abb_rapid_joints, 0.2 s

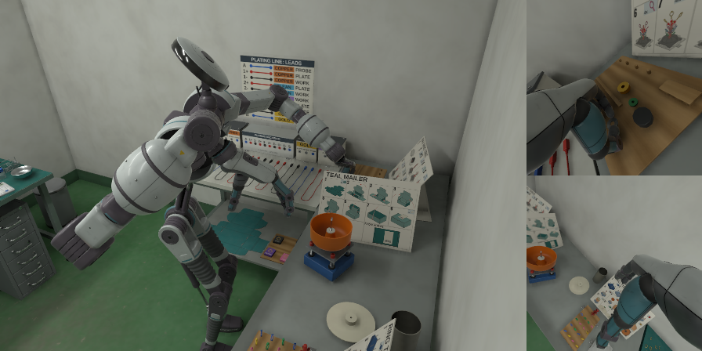R joints 123 111 -63 123 100 -92 14, 348 -579 574, 1 0 -100, 100 0 1, 119, tips 21 -14 152, 30 130 154, 6 130 155. L joints 92 60 -109 92 39 -66 110, 705 504 7, 0 0 -100, -57 -82 0, 9, tips 24 -36 134, 26 -77 135, 9 -54 90. Torso joints 524. Base. Camera 460 -1360 1127, -11 86 -51, 99 11 -3
T_ROB_R: MoveAbsJ [123.1,111.0,-63.0,122.5,100.4,-92.4,13.5], vmax, fine, tool0;
T_ROB_R: g_MoveTo 119.0;
T_ROB_R: Set_thumb [21.3,-13.6,151.9];
T_ROB_R: Set_index [29.9,129.6,153.6];
T_ROB_R: Set_middle [5.8,130.3,154.5];
T_ROB_L: MoveAbsJ [92.2,60.4,-108.8,92.2,39.3,-66.4,110.3], vmax, fine, tool0;
T_ROB_L: g_MoveTo 8.8;
T_ROB_L: Set_thumb [23.9,-36.2,133.5];
T_ROB_L: Set_index [26.3,-76.9,134.9];
T_ROB_L: Set_middle [8.7,-53.9,89.7];
Set_torso [523.7];
Set_base [0.0,0.0,0.0];

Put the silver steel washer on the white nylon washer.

T_ROB_R: Set_thumb [21.2,-13.5,151.9];
T_ROB_R: Set_index [30.0,129.5,153.6];
T_ROB_R: Set_middle [5.7,130.2,154.5];
T_ROB_L: MoveAbsJ [92.4,60.7,-108.6,92.6,39.6,-66.8,109.9], vmax, fine, tool0;
T_ROB_L: g_MoveTo 0.0;
T_ROB_L: Set_thumb [26.9,-57.7,123.5];
T_ROB_L: Set_index [30.3,-57.5,124.9];
T_ROB_L: Set_middle [8.7,-53.9,85.9];
